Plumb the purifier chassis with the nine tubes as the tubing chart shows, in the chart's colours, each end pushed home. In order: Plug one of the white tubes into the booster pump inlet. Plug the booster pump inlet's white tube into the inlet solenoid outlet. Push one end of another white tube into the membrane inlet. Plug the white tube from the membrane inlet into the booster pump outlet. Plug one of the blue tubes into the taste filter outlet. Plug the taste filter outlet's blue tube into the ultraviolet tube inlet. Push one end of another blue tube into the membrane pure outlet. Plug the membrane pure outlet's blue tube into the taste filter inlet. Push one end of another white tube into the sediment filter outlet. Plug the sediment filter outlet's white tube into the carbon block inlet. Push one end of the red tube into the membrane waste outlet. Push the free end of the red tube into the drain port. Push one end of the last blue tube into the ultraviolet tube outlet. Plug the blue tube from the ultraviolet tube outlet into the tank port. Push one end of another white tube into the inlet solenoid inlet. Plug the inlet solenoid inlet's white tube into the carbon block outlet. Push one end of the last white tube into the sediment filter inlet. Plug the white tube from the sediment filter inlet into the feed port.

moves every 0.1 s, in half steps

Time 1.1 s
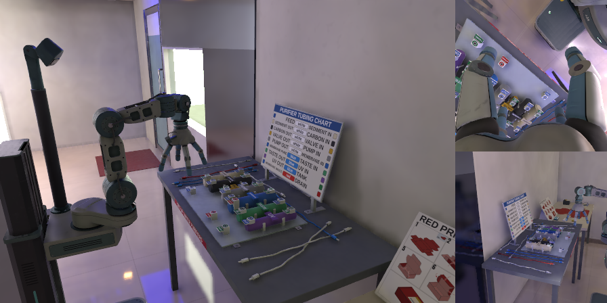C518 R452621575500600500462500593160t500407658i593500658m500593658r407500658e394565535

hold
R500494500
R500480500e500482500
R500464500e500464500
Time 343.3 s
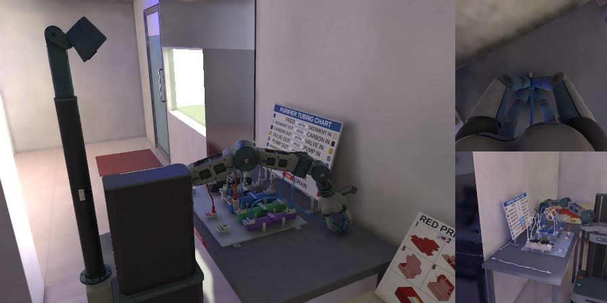C518 R610676538540592499432528432014t500485658i516500658m500518658r483500658e514598535

Rt500505497i495500497m500493496r506500497
Rt500513493i483500491m500481490r518500490
Rt500520488i473500483m500471482r528500482
R500502500m500471482
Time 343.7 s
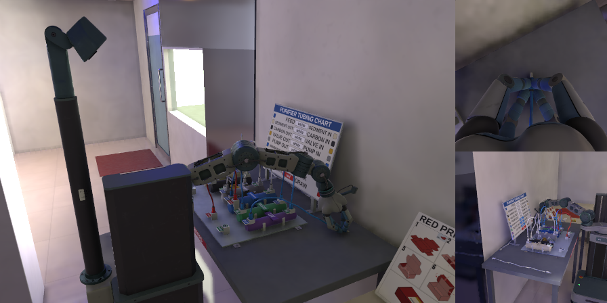C518 R610676538540592499432528432008t500488656i513500656m500515657r486500657e514598535

R500504500t500519489i473500483m500470481r529500482
R500504500t500517491i476500485m500473483r526500484
R500506500t500519489i473500482m500470480r529500481
Rt500518490i475500484m500472482r527500482
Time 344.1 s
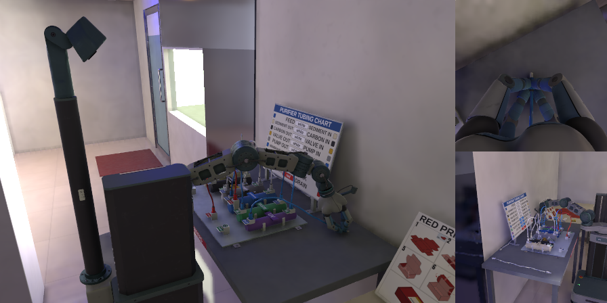C518 R610676538540592499432529432008t500488656i513500656m500515657r486500657e514598535

Rt500514493i480500489m500477487r522500487
Rt500510495i486500492m500483491r516500491
Rt500506497i491500496m500488495r510500495
Rt500505498i494500497m500491496r508500496
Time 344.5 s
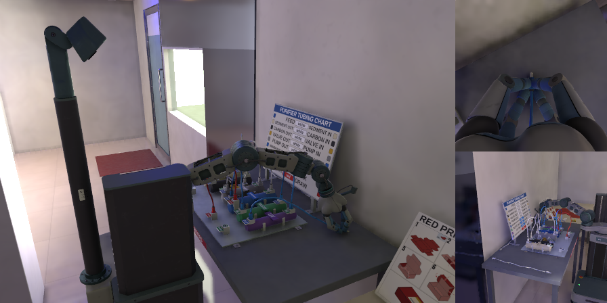C518 R610676538540592499432529432009t500487657i513500656m500516658r485500657e514598535

hold
R500504500
R500490500
R496472498
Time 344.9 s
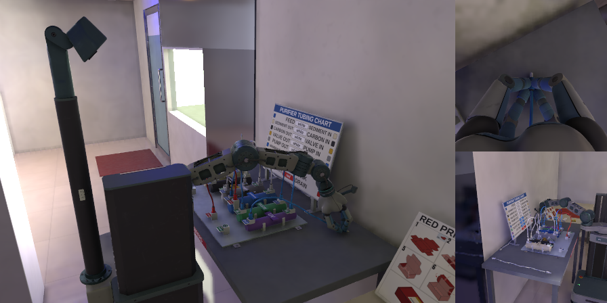C518 R610674538540592499432528432010t500487657i514500657m500516658r485500658e514597535

R483438493i493500497m500490495
R464412487t500507497i491500496m500489495r510500495
R438408481504498502500i490500495m500487493r511500494
R417418477509496504500t500508496i489500495m500486493r513500494e420426485
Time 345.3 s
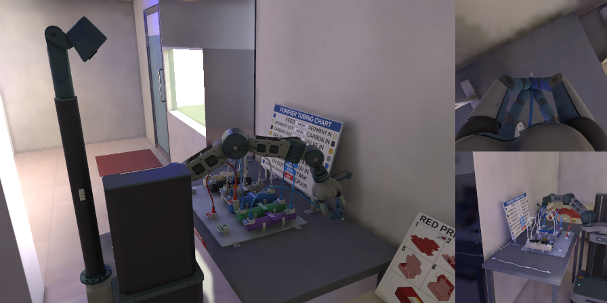C518 R600657535540592501433530432009t500487657i513500657m500516658r485500657e506586534

R398434476514494508500t500509495i488500494m500485492r514500493e414430478
R385448479518492509500i487500493m500484492r515500492e416434472
R382460482523490512500t500510495i486500493m500483491r516500492e421444466
R378470487529488514500t500511494i485500491m500482490r517500490e427452462
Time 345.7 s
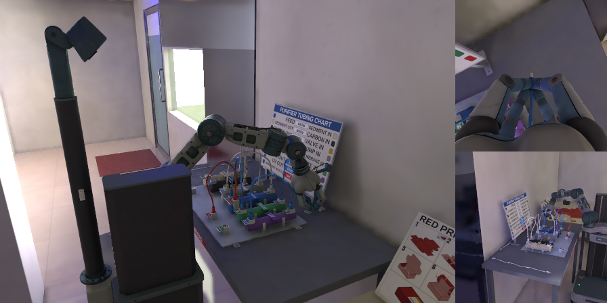C518 R576647531534593516435536433009t500488657i513500657m500516658r486500657e487572529

R376476491530486517500i484500491m500480489r518500490
R377482495532484517500t500511494
R380486497530476512500i484500491
R389488498526464504500t500511494r519500490
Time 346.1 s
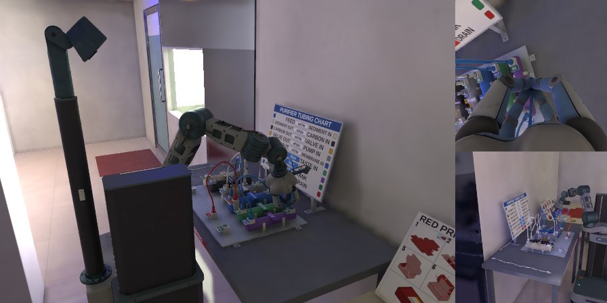C518 R550643531523589539442545431008t500488657i513500656m500515658r486500657e474564522

R409492500515446491500
R432498498505430478500
R447500502499422470500
R454500501499420465500
